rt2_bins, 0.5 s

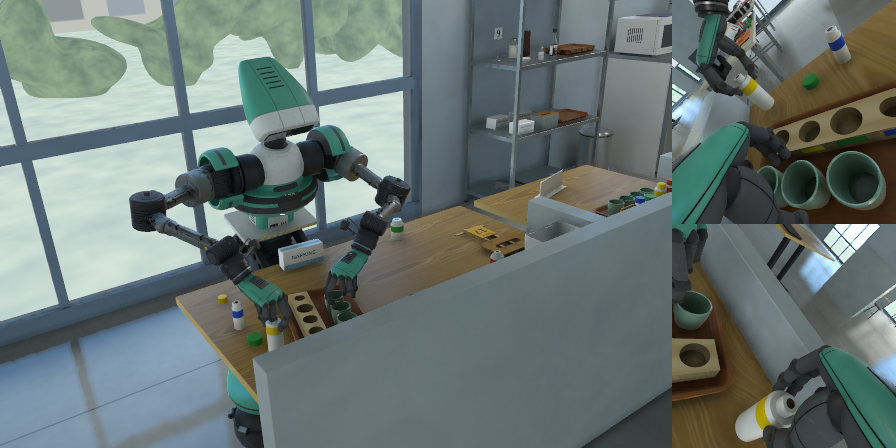R 639 -324 115, 8 4 -100, 86 50 9, 33, tips 15 19 125, 24 66 126, 6 67 125, -10 40 60, -21 40 54. L 585 -91 80, 4 -8 -100, -14 99 -8, 58, tips 15 -10 124, 24 -83 125, 6 -83 125, -10 -40 66, -22 -39 59. Base. Camera 1815 -853 913, -78 48 -39, 54 84 -6

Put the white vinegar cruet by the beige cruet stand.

0 86 203 144 128 128 128 208 128 130 127 128 127 127 128 126 127 128 129 126 127 128 126 144 203 143 129 128 195 139 128 121 127 128 131 127 128 131 127 128 128 127 128 127 127 128 128 128
